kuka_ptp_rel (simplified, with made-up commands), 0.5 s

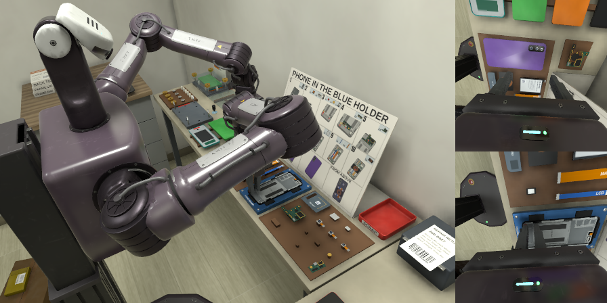R joints 108 8 -111 100 -69 14 91, 423 17 34, 0 -1 -100, 100 0 0, 11. L joints 124 34 -131 94 -68 27 55, 529 223 95, -1 0 -100, 100 0 -1, 81. Torso joints 676. Base. Camera 75 -651 723, 31 75 -58, 88 -45 -11

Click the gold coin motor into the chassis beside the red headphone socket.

R: PTP_REL {A1 3.28, A2 10.97, A3 -2.42, A4 6.95, A5 0.26, A6 0.24, A7 -4.83}
R: GRIP(16.2)
L: PTP_REL {A1 0.02, A2 0.00, A3 0.03, A4 0.07, A5 -0.01, A6 -0.03, A7 0.07}
